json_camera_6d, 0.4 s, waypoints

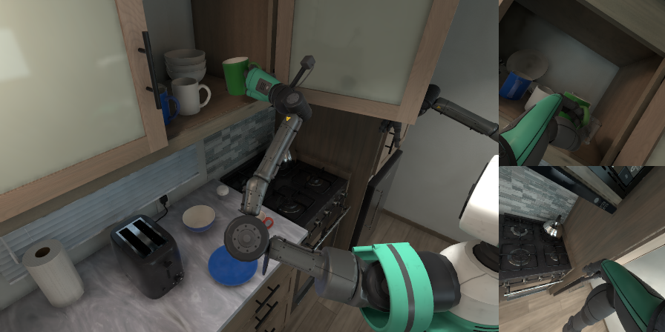R 528 -111 1078, 0 83 56, -8 -56 82, 96, tips 15 -12 123, 21 106 124, 4 106 125, -13 107 122, -28 104 102. L 34 -273 845, 4 -43 90, 93 34 12, 3, tips 19 -40 122, 22 -59 124, 5 -56 123, -10 -43 56, -22 -42 51. Camera 983, 0 -83 -56
{"right": {"position": [0.528, -0.111, 1.078], "rotation": [-0.997, 0.042, -0.068, -0.080, -0.560, 0.825], "gripper": 0.096, "thumb": [0.015, -0.012, 0.123], "index": [0.021, 0.106, 0.124], "middle": [0.004, 0.106, 0.125], "ring": [-0.013, 0.107, 0.122], "little": [-0.028, 0.104, 0.102]}, "left": {"position": [0.034, -0.273, 0.845], "rotation": [0.361, -0.836, -0.413, 0.932, 0.344, 0.119], "gripper": 0.003, "thumb": [0.019, -0.040, 0.122], "index": [0.022, -0.059, 0.124], "middle": [0.005, -0.056, 0.123], "ring": [-0.010, -0.043, 0.056], "little": [-0.022, -0.042, 0.051]}}

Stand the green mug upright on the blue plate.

{"right": {"position": [0.528, -0.110, 1.078], "rotation": [-0.997, 0.042, -0.068, -0.080, -0.560, 0.824], "gripper": 0.096, "thumb": [0.015, -0.012, 0.123], "index": [0.021, 0.106, 0.124], "middle": [0.004, 0.106, 0.125], "ring": [-0.013, 0.107, 0.122], "little": [-0.028, 0.104, 0.102]}, "left": {"position": [0.078, -0.227, 0.814], "rotation": [0.437, -0.746, -0.502, 0.842, 0.536, -0.063], "gripper": 0.000, "thumb": [0.013, -0.064, 0.109], "index": [0.021, -0.045, 0.119], "middle": [0.006, -0.048, 0.120], "ring": [-0.010, -0.043, 0.056], "little": [-0.021, -0.041, 0.051]}}
